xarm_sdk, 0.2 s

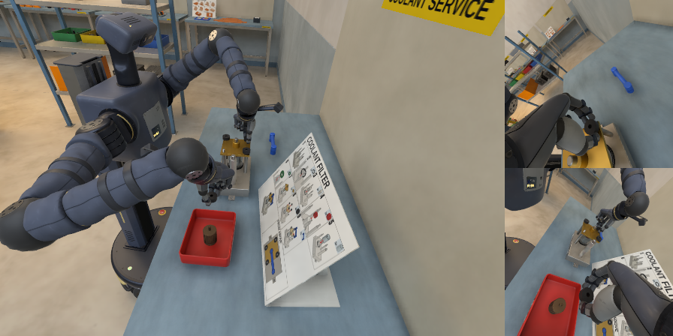R 429 -336 1043, 0 0 -100, 18 98 0, 22, tips 14 27 124, 24 64 126, 6 64 125, -10 43 56, -22 42 51. L 466 45 998, 0 0 -100, 22 -97 0, 23, tips 16 -27 124, 24 -65 125, 6 -65 125, -10 -40 64, -21 -39 58. Base. Camera 571 -768 1497, -7 78 -62, 99 14 6
right.set_servo_cartesian([429.1, -336.5, 1042.8, -179.8, 0.1, 169.6])
right.set_gripper_position(193)
right.move_thumb(14.0, 27.1, 124.4)
right.move_index(23.6, 63.5, 125.5)
right.move_middle(6.0, 64.3, 125.2)
right.move_ring(-10.0, 43.2, 55.7)
right.move_little(-21.9, 41.9, 50.8)
left.set_servo_cartesian([465.6, 44.6, 998.1, -179.8, 0.2, 12.9])
left.set_gripper_position(202)
left.move_thumb(16.1, -27.1, 124.1)
left.move_index(23.8, -65.1, 124.7)
left.move_middle(6.0, -64.8, 124.9)
left.move_ring(-9.9, -40.0, 64.5)
left.move_little(-21.4, -39.4, 58.2)
base.move(0.0, 0.0, 0.0)

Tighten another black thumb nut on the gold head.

right.set_servo_cartesian([428.7, -335.5, 1043.1, -179.8, 0.1, 169.6])
right.set_gripper_position(61)
right.move_thumb(16.2, 45.1, 119.5)
right.move_index(21.5, 52.6, 122.7)
right.move_middle(5.9, 56.8, 122.6)
right.move_ring(-10.0, 42.8, 55.7)
right.move_little(-21.4, 41.6, 51.0)
left.set_servo_cartesian([466.3, 45.8, 998.4, -179.9, 0.2, -14.8])
left.set_gripper_position(63)
left.move_thumb(16.8, -43.6, 119.4)
left.move_index(22.9, -59.3, 123.0)
left.move_middle(5.6, -56.4, 122.2)
left.move_ring(-9.9, -40.0, 61.6)
left.move_little(-20.3, -39.7, 55.8)
base.move(-0.2, 0.0, 0.0)
